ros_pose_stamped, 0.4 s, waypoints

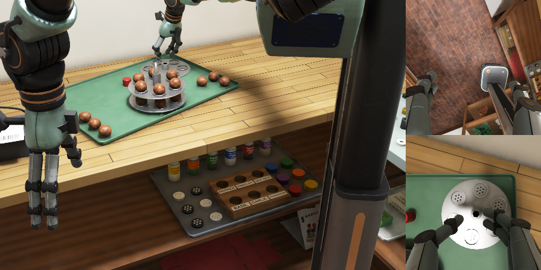R 441 -710 930, 26 -20 -95, -63 -78 -1, 34, tips 0 -26 146, 12 25 147, -12 25 147. L 419 365 1153, 0 0 -100, 0 -100 0, 126, tips 0 75 145, 12 -74 147, -12 -74 147. Base. Camera 143 951 1620, 8 -85 -52, -100 -9 -1
right_pose: {position: {x: 0.4406, y: -0.7100, z: 0.9299}, orientation: {x: 0.930, y: -0.330, z: 0.157, w: 0.050}}
right_gripper: {position: 0.0340}
right_thumb: {thumb_x: 0.0000, thumb_y: -0.0264, thumb_z: 0.1458}
right_index: {index_x: 0.0115, index_y: 0.0247, index_z: 0.1465}
right_middle: {middle_x: -0.0115, middle_y: 0.0247, middle_z: 0.1468}
left_pose: {position: {x: 0.4185, y: 0.3653, z: 1.1531}, orientation: {x: 1.000, y: 0.000, z: -0.001, w: 0.000}}
left_gripper: {position: 0.1261}
left_thumb: {thumb_x: 0.0000, thumb_y: 0.0751, thumb_z: 0.1454}
left_index: {index_x: 0.0115, index_y: -0.0741, index_z: 0.1465}
left_middle: {middle_x: -0.0115, middle_y: -0.0741, middle_z: 0.1465}
base: {forward: 0.0000, left: 0.0000, turn_left: 0.000}

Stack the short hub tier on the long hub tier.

right_pose: {position: {x: 0.4408, y: -0.7161, z: 0.9215}, orientation: {x: 0.925, y: -0.337, z: 0.164, w: 0.058}}
right_gripper: {position: 0.0338}
right_thumb: {thumb_x: 0.0000, thumb_y: -0.0264, thumb_z: 0.1454}
right_index: {index_x: 0.0115, index_y: 0.0251, index_z: 0.1460}
right_middle: {middle_x: -0.0115, middle_y: 0.0245, middle_z: 0.1468}
left_pose: {position: {x: 0.4187, y: 0.3654, z: 1.1529}, orientation: {x: 1.000, y: 0.000, z: 0.000, w: 0.001}}
